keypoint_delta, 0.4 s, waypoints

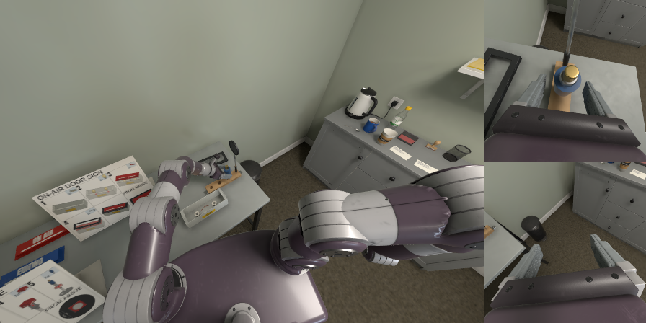R 390 610 242, 19 65 74, 98 -10 -16, 94. L -100 823 560, 58 71 40, 57 -1 -82, 72. Base. Camera 922, 0 79 61, 100 0 0

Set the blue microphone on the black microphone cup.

R500500500500500500500500500 L500501500501499502500499502 B500500500
